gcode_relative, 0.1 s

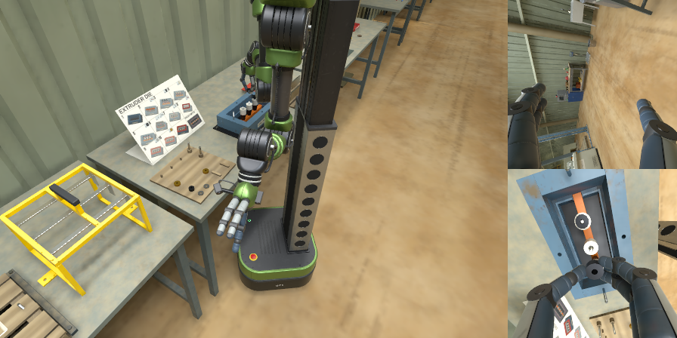R 128 -428 1043, 0 5 -100, -67 74 4, 15, tips 0 -15 144, 12 17 146, -12 16 147. L 260 664 1246, 36 87 -34, -13 -32 -94, 126, tips 0 75 145, 12 -74 147, -12 -74 147. Base. Camera 252 1067 1846, -8 -73 -68, -100 10 1

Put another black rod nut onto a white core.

T1 G91 G1 X-0.3 Y-0.6 Z-9.5 A-0.3 B0.0 C-0.1 S0.1
